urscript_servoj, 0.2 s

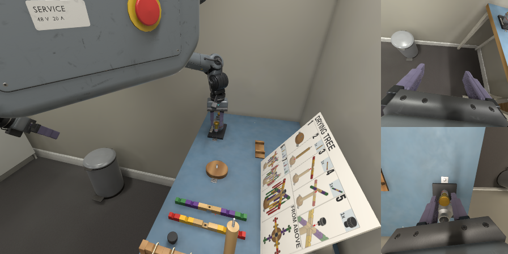R joints 56 4 112 94 73 -35 -142, 201 -557 86, -1 0 -100, 74 67 -1, 33. L joints 36 33 -48 84 -62 -11 -138, 507 84 179, 13 -62 -77, -94 -33 11, 94. Torso joints 680. Camera -340 95 587, 64 -56 -53, -67 -74 -3
servoj([0.9794, 0.0739, 1.9610, 1.6337, 1.2672, -0.6038, -2.4698]) # right
rq_move(165) # right
servoj([0.6273, 0.5846, -0.8426, 1.4706, -1.0752, -0.1958, -2.4090]) # left
rq_move(0) # left
set_torso([0.680])

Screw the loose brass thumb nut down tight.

servoj([0.9803, 0.0738, 1.9597, 1.6366, 1.2702, -0.6036, -2.4729]) # right
rq_move(214) # right
